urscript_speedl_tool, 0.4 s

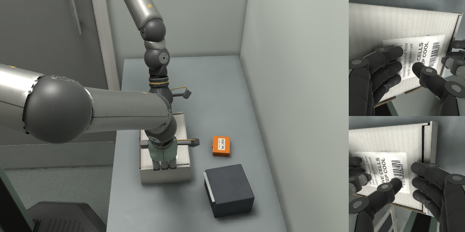R -42 830 674, 0 93 37, 7 37 -92, 13, tips 0 -16 145, 23 15 147, 0 15 147, -23 15 147. L -49 836 772, 5 87 -50, 5 -50 -86, 14, tips 0 17 145, 23 -14 146, 0 -14 147, -23 -15 147. Base. Camera 932, -1 70 71, 100 2 0

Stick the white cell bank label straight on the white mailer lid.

speedl(in_tool([0.006, -0.011, 0.004, 0.04, 0.00, 0.00]), a=5) # right
rq_move(228) # right
set_thumb([0.000, 0.000, 0.000]) # right
set_index([0.000, 0.000, 0.000]) # right
set_middle([0.000, 0.000, 0.000]) # right
set_ring([0.000, 0.000, 0.000]) # right
speedl(in_tool([-0.001, 0.003, -0.002, 0.00, 0.00, 0.00]), a=5) # left
rq_move(210) # left
set_thumb([0.000, 0.000, 0.000]) # left
set_index([0.000, -0.001, 0.003]) # left
set_middle([0.000, 0.000, 0.000]) # left
set_ring([0.000, 0.000, 0.000]) # left
set_base([0.000, 0.000, 0.000])
